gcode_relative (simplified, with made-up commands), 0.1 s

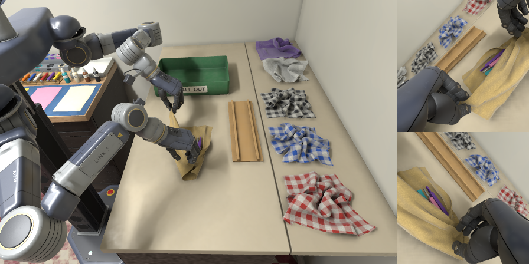R 496 -146 63, 0 0 -100, 94 33 0, 16, tips 15 31 124, 21 63 125, 4 62 125, -13 63 122, -28 65 110. L 448 47 95, 0 0 -100, -98 18 0, 0, tips 14 -41 125, 22 -52 126, 4 -50 126, -12 -47 122, -27 -48 109. Base. Camera 602 -637 641, -7 71 -70, 100 4 -7

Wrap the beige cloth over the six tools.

T1 G91 G1 X-2.6 Y-0.6 Z-1.2 A0.0 B0.0 C0.0 S16.3
T2 G91 G1 X-2.1 Y-0.6 Z-1.1 A-0.2 B0.0 C-0.3 S0.0
